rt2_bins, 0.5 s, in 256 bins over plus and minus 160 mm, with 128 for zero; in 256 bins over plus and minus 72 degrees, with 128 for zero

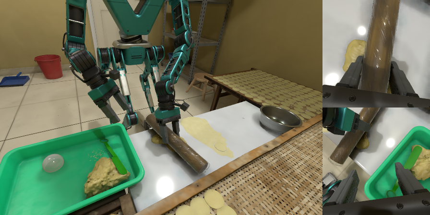R 416 -193 152, 35 41 -85, 77 -64 0, 74. L 511 -16 39, 48 -3 -88, 15 -98 12, 52. Camera 872 -286 485, -72 42 -55, 46 88 7

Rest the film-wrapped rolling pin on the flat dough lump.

0 128 128 128 128 128 128 53 130 126 139 128 128 128 140
